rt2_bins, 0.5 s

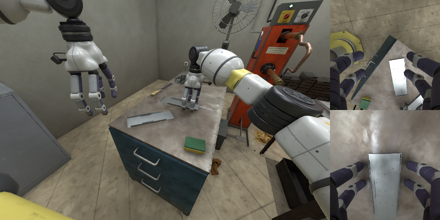R 920 6 23, 0 0 -100, -98 20 0, 119, tips 29 -72 234, 29 73 234, -29 72 234, -29 -72 234. L 541 407 202, 0 0 -100, 94 34 0, 120, tips 29 73 235, 29 -73 235, -29 -73 235, -29 73 235. Camera 186 21 461, 79 20 -58, 24 -97 0

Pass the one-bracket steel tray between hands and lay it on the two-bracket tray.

0 128 128 132 128 128 128 152 128 145 128 128 112 128 128 112 128 128 143 128 128 128 128 128 128 128 103 128 128 128 128 128 128 128 128 128 128 128 128
